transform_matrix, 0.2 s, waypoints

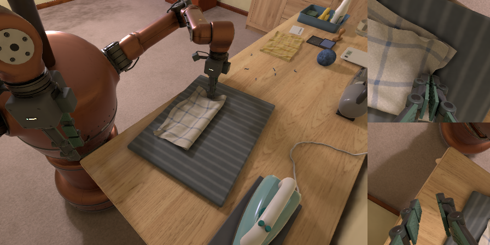R 491 -99 981, 0 0 -100, -75 66 0, 29. L 494 456 800, 0 0 -100, -25 97 0, 2. Camera 857 -129 1392, -43 49 -76, 73 68 3
right matrix: -0.663 -0.748 -0.002 0.491 -0.748 0.663 -0.001 -0.099 0.002 0.001 -1.000 0.981; gripper: 0.029
left matrix: -0.968 -0.252 -0.003 0.494 -0.252 0.968 0.001 0.456 0.002 0.002 -1.000 0.800; gripper: 0.002

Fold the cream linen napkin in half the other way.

right matrix: -0.663 -0.748 -0.002 0.492 -0.748 0.663 -0.001 -0.099 0.002 0.001 -1.000 0.981
left matrix: -0.970 -0.243 -0.008 0.496 -0.243 0.970 0.013 0.442 0.005 0.015 -1.000 0.824; gripper: 0.000
